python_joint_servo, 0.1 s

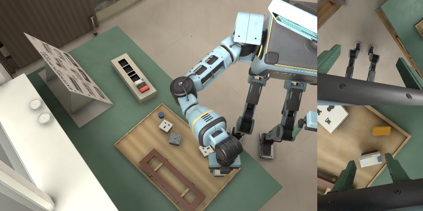R joints 107 42 -69 91 -101 101 33, 569 -259 58, 0 0 -100, -22 98 0, 58. L joints 148 15 -88 91 -65 97 -102, 462 16 259, 0 0 -100, 0 -100 0, 110. Torso joints 338. Base. Camera 1002 -358 1204, -50 -16 -85, -23 97 -4
right.servo_j([1.870, 0.733, -1.205, 1.580, -1.761, 1.764, 0.572])
right.gripper.move(0.058)
left.servo_j([2.578, 0.257, -1.543, 1.582, -1.130, 1.700, -1.779])
left.gripper.move(0.110)
torso.move(0.338)
base.move(0.000, 0.000, 0.000)

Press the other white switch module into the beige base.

right.servo_j([1.853, 0.735, -1.211, 1.579, -1.773, 1.744, 0.568])
